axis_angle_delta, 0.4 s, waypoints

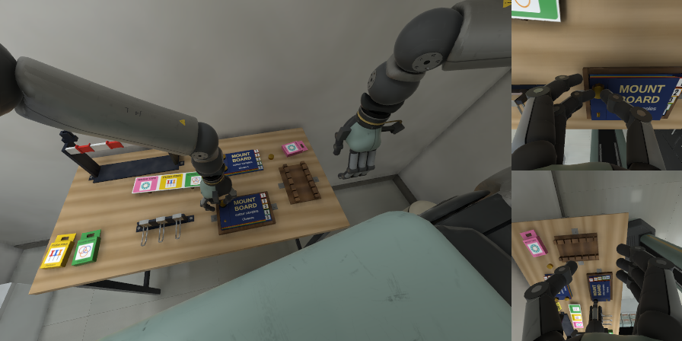R 333 -376 229, 0 0 -100, -98 18 0, 60, tips 0 -39 145, 23 38 146, 0 38 146, -23 38 146. L 432 -27 57, 0 0 -100, -26 -96 -1, 6, tips 0 14 145, 23 -29 147, 0 -10 144, -23 -29 147. Base. Head -22 55. Camera 118 -28 657, 53 -21 -82, -37 -93 0

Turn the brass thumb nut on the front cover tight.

right position: 0.1 -0.1 -0.1; rotation: 0.74 0.67 0.02 0.1; gripper: 6.0; thumb: 0.0 0.0 0.0; index: 0.0 0.0 0.0; middle: 0.0 0.0 0.0; ring: 0.0 0.1 0.0
left position: -0.1 -0.4 -0.8; rotation: 0.00 0.00 -1.00 53.0; gripper: 0.5; thumb: 0.0 -0.4 0.1; index: 0.0 0.0 0.0; middle: 0.0 -0.2 0.3; ring: 0.0 0.0 0.0
base: -0.1 0.0 0.0
